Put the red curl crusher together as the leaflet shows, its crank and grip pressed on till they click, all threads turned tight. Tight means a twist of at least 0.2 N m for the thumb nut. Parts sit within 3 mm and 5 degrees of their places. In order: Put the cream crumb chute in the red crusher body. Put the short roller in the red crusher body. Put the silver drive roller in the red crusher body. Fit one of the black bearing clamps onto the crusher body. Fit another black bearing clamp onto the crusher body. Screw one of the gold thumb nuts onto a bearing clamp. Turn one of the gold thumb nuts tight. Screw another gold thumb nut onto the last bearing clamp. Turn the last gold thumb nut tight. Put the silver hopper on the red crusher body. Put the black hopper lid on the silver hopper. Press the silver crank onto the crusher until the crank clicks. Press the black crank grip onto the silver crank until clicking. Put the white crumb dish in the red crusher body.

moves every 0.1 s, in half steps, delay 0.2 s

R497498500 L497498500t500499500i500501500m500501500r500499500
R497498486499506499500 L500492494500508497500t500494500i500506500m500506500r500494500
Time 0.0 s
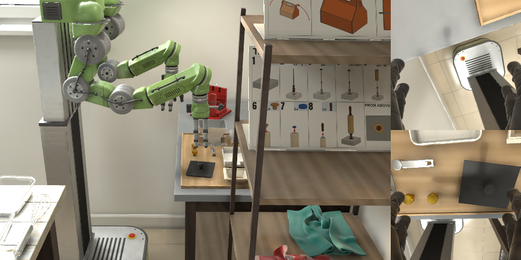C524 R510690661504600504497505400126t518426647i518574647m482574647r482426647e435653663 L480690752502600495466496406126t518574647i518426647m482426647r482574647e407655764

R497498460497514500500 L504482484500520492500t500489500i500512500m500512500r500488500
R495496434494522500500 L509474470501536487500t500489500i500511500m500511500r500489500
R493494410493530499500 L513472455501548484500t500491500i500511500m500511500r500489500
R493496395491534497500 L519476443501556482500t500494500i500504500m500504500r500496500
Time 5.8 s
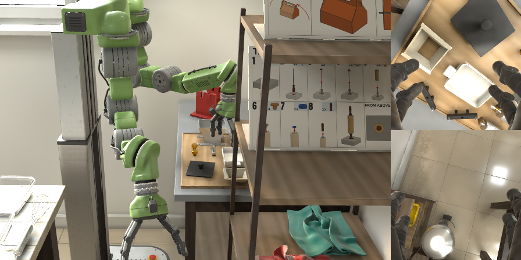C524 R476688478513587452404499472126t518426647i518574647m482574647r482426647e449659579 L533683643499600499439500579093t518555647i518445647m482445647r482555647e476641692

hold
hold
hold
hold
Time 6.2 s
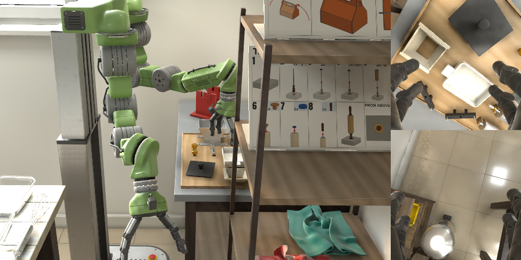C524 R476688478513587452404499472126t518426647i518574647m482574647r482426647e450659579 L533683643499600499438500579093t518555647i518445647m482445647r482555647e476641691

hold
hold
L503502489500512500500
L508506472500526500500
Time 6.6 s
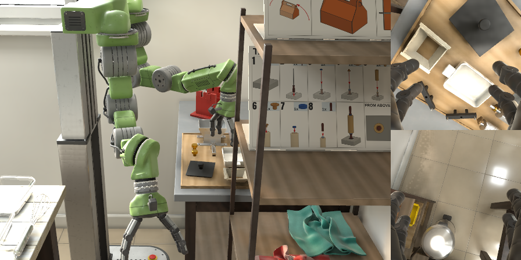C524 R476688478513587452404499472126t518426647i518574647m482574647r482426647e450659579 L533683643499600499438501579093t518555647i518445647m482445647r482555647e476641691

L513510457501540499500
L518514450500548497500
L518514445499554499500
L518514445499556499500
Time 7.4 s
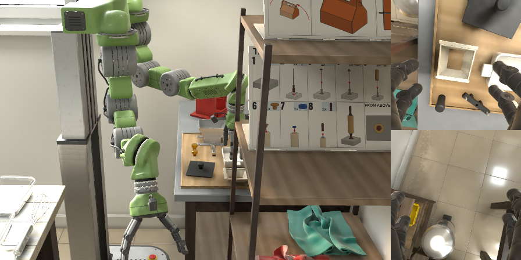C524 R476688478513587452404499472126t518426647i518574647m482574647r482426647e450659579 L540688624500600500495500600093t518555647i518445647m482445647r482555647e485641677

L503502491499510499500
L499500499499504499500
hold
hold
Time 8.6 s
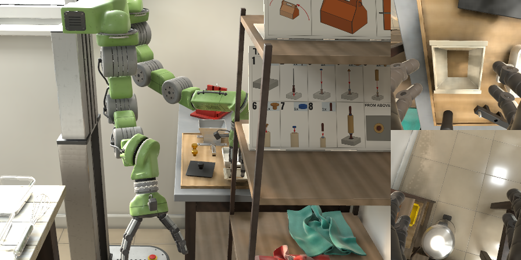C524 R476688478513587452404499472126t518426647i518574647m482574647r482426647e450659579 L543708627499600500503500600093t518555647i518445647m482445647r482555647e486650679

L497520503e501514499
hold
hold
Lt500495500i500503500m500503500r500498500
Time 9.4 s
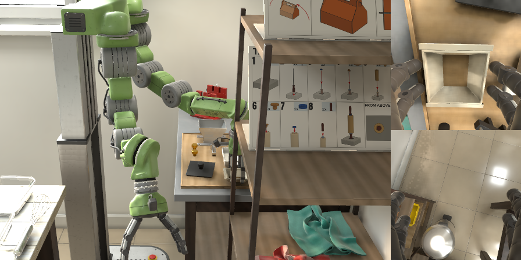C524 R476688478513587452404499472126t518426647i518574647m482574647r482426647e450660579 L543713627500600500502500600080t518548647i518452647m482452647r482548647e486653679

Lt500475496i500537493m500537493r500463493
Lt500459489i500556480m500557480r500443480
Lt500458488i500558477m500558477r500442477
Lt500462490i500554480m500554480r500445480
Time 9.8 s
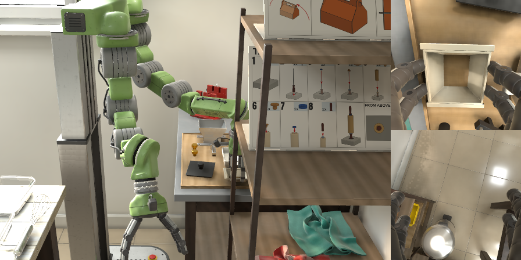C524 R476688478513587452404499472126t518426647i518574647m482574647r482426647e450660579 L543713627500600500502500600073t518545646i518456647m482456647r482545647e486653679

Lt500467493i500548485m500548485r500452486
Lt500472495i500543489m500543489r500458489
Lt500475496i500539491m500539491r500462491
Lt500477496i500536492m500536492r500464492
L497494503t500478497i500534493m500534493r500467494
L497474503t500479497i500533493m500533493
L500452508499500499500r500468494
L506440531493494490500
L512440559486488480500t500478497i500534493m500534493r500466493
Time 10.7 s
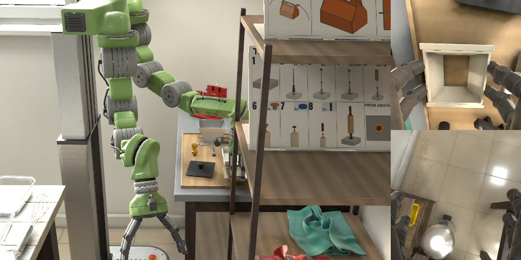C524 R476688478513587452404499472126t518426647i518574647m482574647r482426647e450660579 L543710627500600499503501600073t518545646i518455647m482455647r482545647e486652680

L515446582480486475500
L521450593480484472500
L524456599483482472500
L526458600484482473500
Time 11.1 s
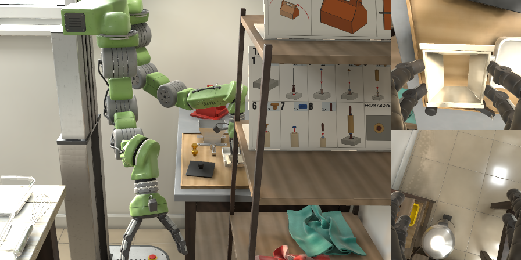C524 R476688478513587452404499472126t518426647i518574647m482574647r482426647e450660579 L547698639515598489496512599073t518545646i518455647m482455647r482545647e477659693

L524462601488484475500
L521464602490482476500
L519470604493482479500
L516474607495482482500
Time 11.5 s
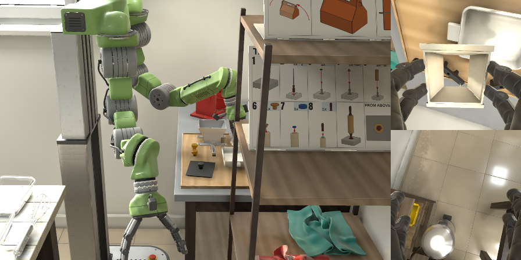C524 R476688478513587452404499472126t518426647i518574647m482574647r482426647e450660579 L553690659535592481487525596073t518545646i518455647m482455647r482545647e469666706

L510480607498482484500
L505486610501480487500
L499494610504480493500
L493498610506482497500
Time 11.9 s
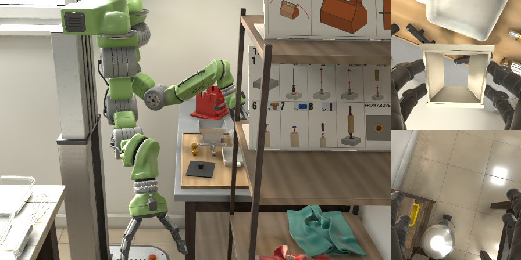C524 R476688478513587452404499472126t518426647i518574647m482574647r482426647e450660579 L557685681548586483479531593073t518545646i518455647m482455647r482545647e462669714

L488500608506482503500
L482500608507482507500
L476500608506480511500
L472504607507480515500
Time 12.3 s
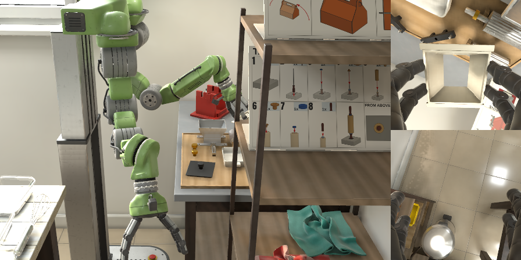C524 R476688478513587452404499472126t518426647i518574647m482574647r482426647e450660579 L556684703550586492467528590073t518545646i518455647m482455647r482545647e458670719

L466510604505482521500
L461518601503482525500
L456524597503482528500
L452530593500482531500
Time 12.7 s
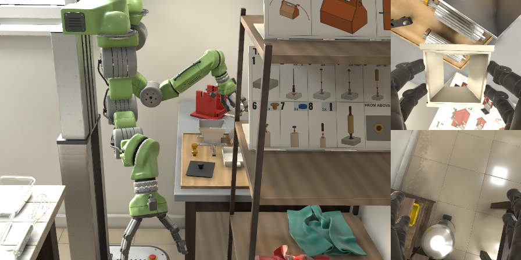C524 R476688478513587452404499472126t518426647i518574647m482574647r482426647e450660578 L550686725540592500453520586073t518545646i518455647m482455647r482545647e458667722

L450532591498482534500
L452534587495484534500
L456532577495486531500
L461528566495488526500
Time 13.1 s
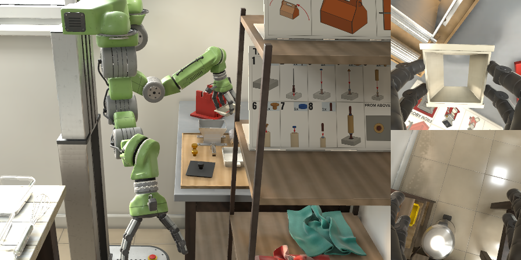C524 R476688478513587452404499472126t518426647i518574647m482574647r482426647e450660578 L540692744519598504439509579073t518545646i518455647m482455647r482545647e460662726

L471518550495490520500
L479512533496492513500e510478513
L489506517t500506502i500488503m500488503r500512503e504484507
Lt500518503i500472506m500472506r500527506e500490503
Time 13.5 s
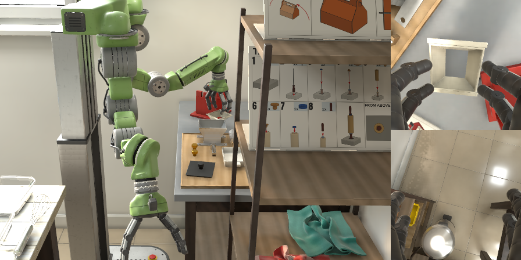C524 R476688478513587452404499472126t518426647i518574647m482574647r482426647e450659579 L533697756502600500432501574029t518527644i518482642m482482642r482519642e463658730

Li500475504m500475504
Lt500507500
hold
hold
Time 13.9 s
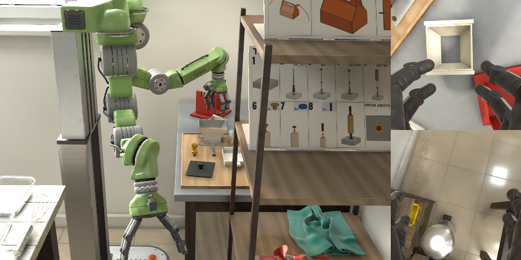C524 R476688478513587452404499472126t518426647i518574647m482574647r482426647e450659579 L532698757501600500432501573066t518542647i518460647m482460647r482540647e463657730

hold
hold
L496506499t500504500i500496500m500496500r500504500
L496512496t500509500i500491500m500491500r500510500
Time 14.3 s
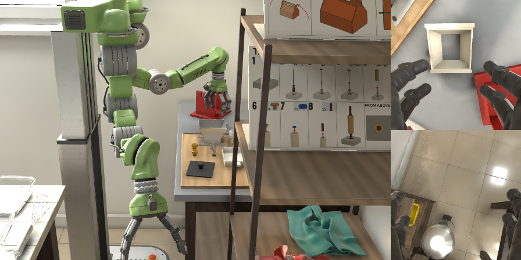C524 R476688478513587452404499472126t518426647i518574647m482574647r482426647e450659579 L532698757501600500432500573068t518542647i518458647m482458647r482542647e463657730

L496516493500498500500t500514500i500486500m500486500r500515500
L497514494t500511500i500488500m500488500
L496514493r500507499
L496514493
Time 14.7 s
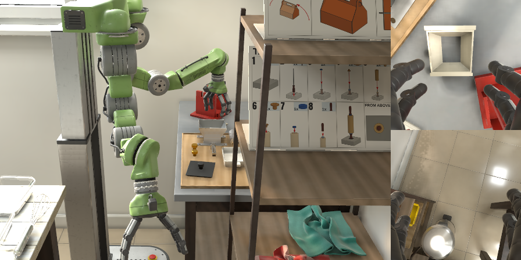C524 R476688478513587452404499472126t518426647i518574647m482574647r482426647e450659579 L532701756500600500431500572091t518554647i518447647m482447647r482554647e462658729

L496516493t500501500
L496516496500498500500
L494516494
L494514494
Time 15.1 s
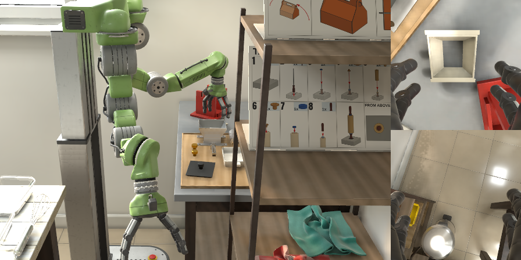C524 R476688478513587452404499472126t518426647i518574647m482574647r482426647e450659579 L531704754500600500431500572099t518558647i518442647m482442647r482558646e461660728

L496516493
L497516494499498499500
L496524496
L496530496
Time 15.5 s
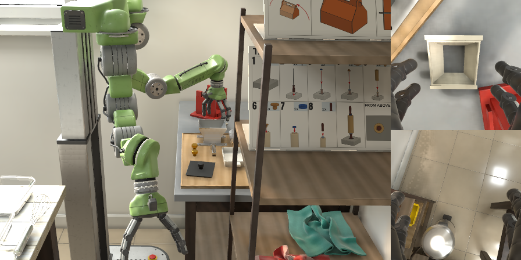C524 R476688478513587452404499472126t518426647i518574647m482574647r482426647e450659579 L531707753500600500430500572099t518558647i518442647m482442647r482558646e459662728

L497534497
L497532500500500500500
L499520501
L499508501
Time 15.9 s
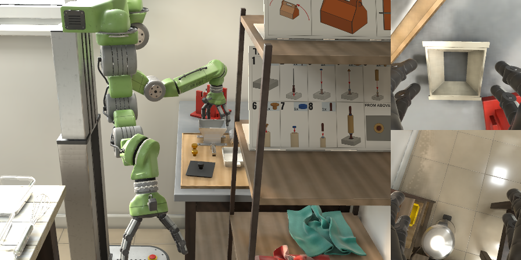C524 R476688478513587452404499472126t518426647i518574647m482574647r482426647e450659579 L530713752500600500430500571099t518558647i518442647m482442647r482558646e458665727

hold
Lt500496500i500502500m500502500r500497500
Lt500491500i500508500m500507500r500491500
Lt500488500i500511500m500511500r500487500
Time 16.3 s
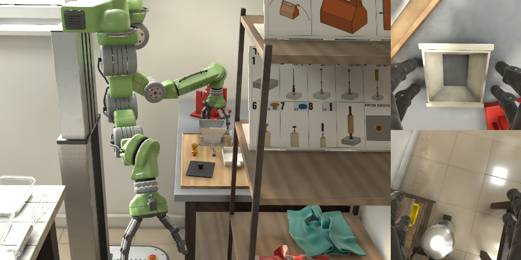C524 R476688478513587452404499472126t518426647i518574647m482574647r482426647e450659579 L530715752500600500430500571098t518557647i518443647m482442647r482557646e458665727

Li500511500m500511500r500488500
Lt500495500i500504500m500504500r500495500
Lt500500501i500499500r500499500
Lt500492500i500523498m500523498r500476498
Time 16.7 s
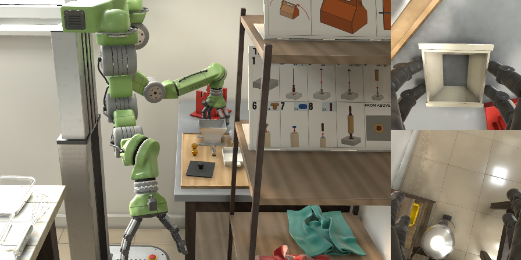C524 R476688478513587452404499472126t518426647i518574647m482574647r482426647e450659579 L530715752500600500430500571078t518546647i518452647m482452647r482546646e458665727

Lt500475496i500546488m500546488r500454488
Lt500461489i500560476m500560476r500440475
Lt500462490i500556478m500557478
Lt500466492i500552482m500552482r500444479
Lt500471494i500547486m500547486r500450484
